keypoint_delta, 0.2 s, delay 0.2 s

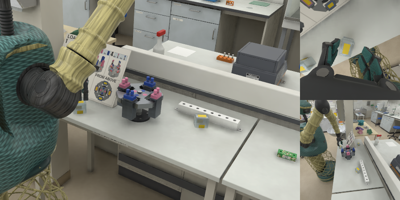R -266 780 1507, 0 100 0, 24 0 -97, 65. Base. Camera 881, 3 46 89, 100 -7 0

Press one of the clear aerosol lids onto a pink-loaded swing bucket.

R487510504494499499502500501 B500500500
